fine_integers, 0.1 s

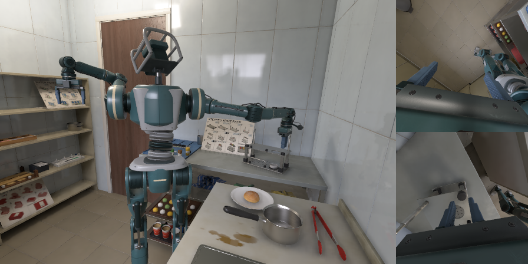R -18 -768 187, -1 0 -100, -61 79 0, 30. L 154 472 425, 0 0 -100, 0 -100 0, 110. Base. Camera -1057 14 519, 95 -21 -22, -21 -98 3
-1792,-76822,18669,10134,-29678,-11,3040,15422,47190,42523,-31414,-2,-3,11000,0,0,0

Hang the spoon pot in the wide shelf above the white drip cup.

-1800,-76818,18660,10132,-29673,-13,3040,15420,47195,42520,-31414,-6,-13,11000,0,1,110
